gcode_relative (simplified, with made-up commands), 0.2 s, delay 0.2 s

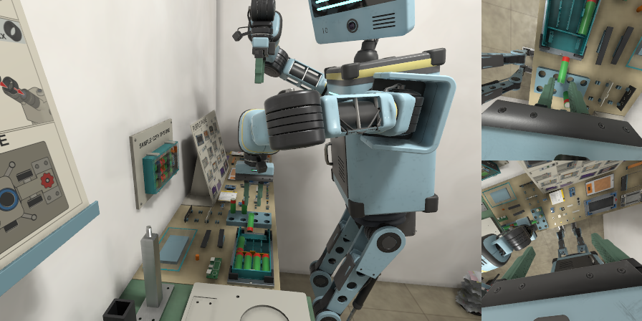R 364 21 446, 0 0 -100, 0 -100 0, 110. L 353 204 89, 0 7 -100, 100 6 1, 27. Base. Camera 299 942 458, 12 -94 -31, -99 -14 3

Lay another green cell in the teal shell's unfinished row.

T2 G91 G1 X0.2 Y-0.4 Z-1.1
